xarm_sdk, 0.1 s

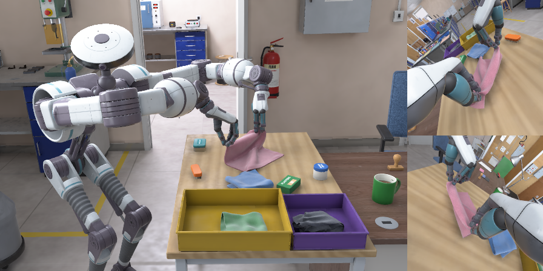R 559 294 111, 2 2 -100, 77 64 3, 0, tips 21 50 153, 31 64 155, 6 63 154. L 579 506 107, 2 -2 -100, -64 77 -3, 1, tips 23 -41 155, 31 -62 155, 6 -62 153. Base. Camera 1523 -931 757, -62 69 -37, 75 66 -3
right.set_servo_cartesian([558.7, 293.6, 110.7, 178.5, -0.3, 129.5])
right.set_gripper_position(0)
right.move_thumb(21.0, 49.7, 153.3)
right.move_index(31.5, 64.4, 154.5)
right.move_middle(5.9, 63.1, 154.2)
left.set_servo_cartesian([578.7, 505.8, 107.2, -178.5, 0.0, -140.1])
left.set_gripper_position(4)
left.move_thumb(23.1, -41.1, 154.5)
left.move_index(31.1, -62.0, 154.8)
left.move_middle(6.1, -62.1, 153.4)
base.move(0.0, 0.0, 0.0)

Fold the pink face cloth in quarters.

right.set_servo_cartesian([574.0, 291.4, 103.6, 179.4, -0.2, 129.5])
right.move_thumb(25.2, 78.6, 140.7)
right.move_index(28.8, 46.1, 146.0)
right.move_middle(6.7, 53.8, 149.2)
left.set_servo_cartesian([593.3, 504.3, 100.0, -179.4, 0.1, -139.8])
left.set_gripper_position(0)
left.move_thumb(25.2, -74.6, 142.1)
left.move_index(28.7, -42.1, 145.9)
left.move_middle(6.7, -56.1, 150.0)
base.move(0.0, -0.1, 0.0)
